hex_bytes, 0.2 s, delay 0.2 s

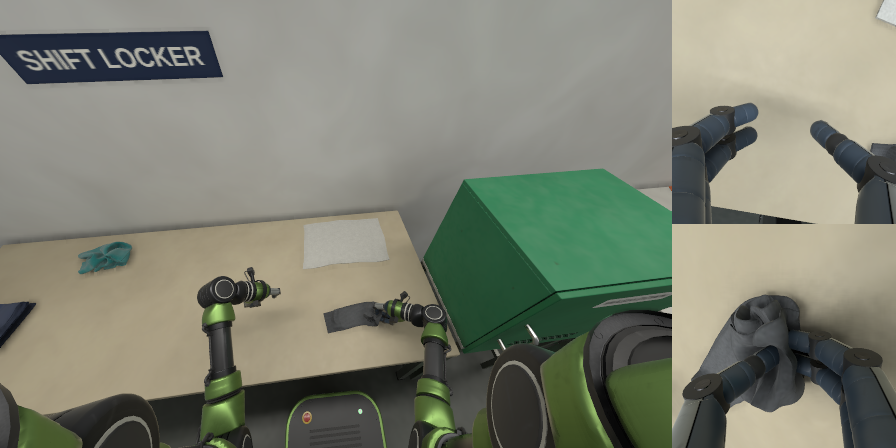R 173 909 332, -40 89 22, 78 46 -43, 2, tips 0 -9 143, 12 9 145, -12 11 145. L -256 780 340, -3 97 26, 96 -5 29, 45, tips 0 32 146, 12 -30 147, -12 -31 147. Base. Head -5 48. Camera 1732, 0 74 67, 100 0 0

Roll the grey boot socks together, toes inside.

8077D27C46BF8037FDFFF800800800800800800800800800800800800800800800A3F800800800800800800800800800800800800800800
